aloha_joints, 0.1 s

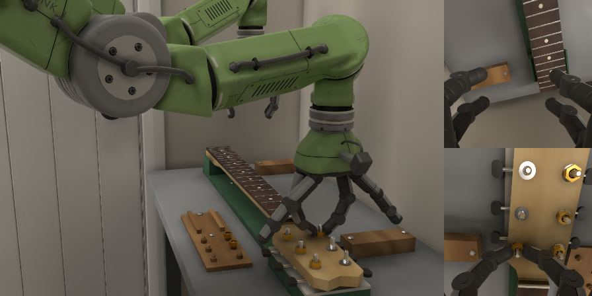R joints -20 -16 60 54 140 119 -27, 459 -59 924, 0 0 -100, -99 -10 0, 126, tips 18 -104 128, 18 103 128, -18 11 145, -18 -13 145. L joints 28 3 45 65 119 149 76, 482 412 1014, 0 0 -100, -97 26 0, 66, tips 19 41 146, 18 -41 146, -18 -41 146, -18 41 146. Torso joints 848. Base. Camera 159 -706 1222, 22 94 -24, 97 -23 0
[0.491, 0.055, 0.783, 1.138, 2.081, 2.596, 1.329, 0.52, 0.019, 0.041, 0.146, 0.018, -0.041, 0.146, -0.018, -0.041, 0.146, -0.018, 0.041, 0.146, -0.348, -0.287, 1.044, 0.934, 2.436, 2.084, -0.464, 1.00, 0.018, -0.104, 0.128, 0.018, 0.103, 0.128, -0.018, 0.011, 0.145, -0.018, -0.013, 0.145, 0.848, 0.000, 0.000, 0.000]

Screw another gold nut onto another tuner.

[0.491, 0.056, 0.782, 1.138, 2.081, 2.595, 1.329, 0.53, 0.019, 0.041, 0.146, 0.018, -0.042, 0.146, -0.018, -0.042, 0.146, -0.018, 0.042, 0.146, -0.359, -0.302, 1.033, 0.969, 2.425, 2.100, 0.000, 1.00, 0.018, -0.103, 0.128, 0.018, 0.104, 0.129, -0.018, 0.005, 0.142, -0.018, -0.009, 0.143, 0.847, 0.000, 0.000, 0.000]
